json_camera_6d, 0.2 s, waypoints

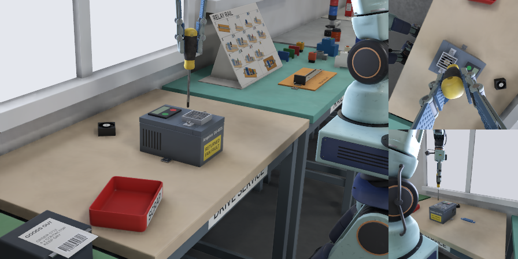R -11 -212 1327, -3 93 36, -97 6 -24, 30. Base. Camera 593, 3 -93 -36
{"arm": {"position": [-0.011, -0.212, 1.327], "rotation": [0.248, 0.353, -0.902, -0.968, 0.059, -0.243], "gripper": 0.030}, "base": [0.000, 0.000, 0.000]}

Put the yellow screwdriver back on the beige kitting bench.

{"arm": {"position": [-0.014, -0.231, 1.367], "rotation": [-0.313, 0.325, -0.893, -0.948, -0.164, 0.273], "gripper": 0.022}, "base": [0.000, -0.001, 0.000]}
